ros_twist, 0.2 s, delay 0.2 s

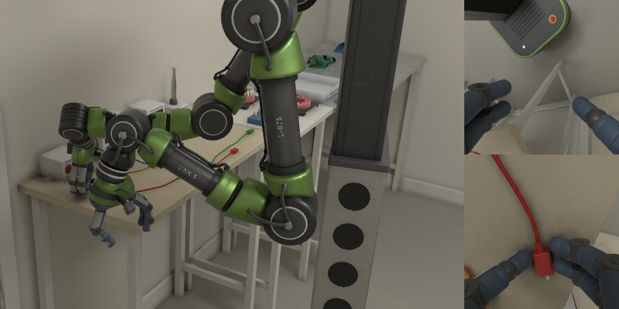R 597 -140 18, 6 1 -100, -6 100 0, 17, tips 0 -18 145, 12 16 146, -12 17 146. L 332 211 126, -15 -30 -94, 69 65 -32, 59, tips 0 39 145, 12 -37 147, -12 -37 147. Base. Camera -80 1243 769, 18 -91 -39, -98 -21 5

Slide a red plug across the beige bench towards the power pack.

right_twist: {linear: {x: 0.000, y: 0.000, z: 0.012}, angular: {x: 0.00, y: 0.00, z: 0.00}}
right_gripper: {position: 0.027}
right_thumb: {thumb_x: 0.000, thumb_y: 0.000, thumb_z: 0.000}
right_index: {index_x: 0.000, index_y: 0.000, index_z: 0.000}
right_middle: {middle_x: 0.000, middle_y: 0.000, middle_z: 0.000}
left_twist: {linear: {x: 0.000, y: 0.000, z: 0.000}, angular: {x: 0.00, y: 0.00, z: 0.00}}
left_gripper: {position: 0.059}
left_thumb: {thumb_x: 0.000, thumb_y: 0.000, thumb_z: 0.000}
left_index: {index_x: 0.000, index_y: 0.000, index_z: 0.000}
left_middle: {middle_x: 0.000, middle_y: 0.000, middle_z: 0.000}
cmd_vel: {linear: {x: 0.000, y: 0.000}, angular: {z: 0.00}}
